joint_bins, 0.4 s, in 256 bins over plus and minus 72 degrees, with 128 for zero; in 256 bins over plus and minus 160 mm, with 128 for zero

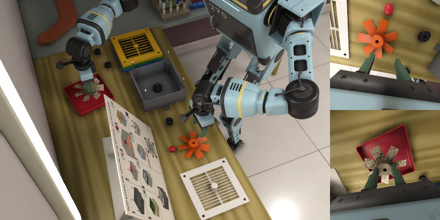R joints 105 15 -82 40 80 -86 43, 674 -214 86, 0 -1 -100, -32 -95 1, 36. L joints 113 47 -105 110 83 -74 45, 463 224 66, 0 0 -100, -32 -95 0, 56. Torso joints 423. Base. Camera 1068 720 1240, -39 -44 -81, -76 65 0

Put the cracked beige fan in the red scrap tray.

123 128 128 123 126 133 124 0 127 127 130 118 131 128 119 129 128 128 128 128
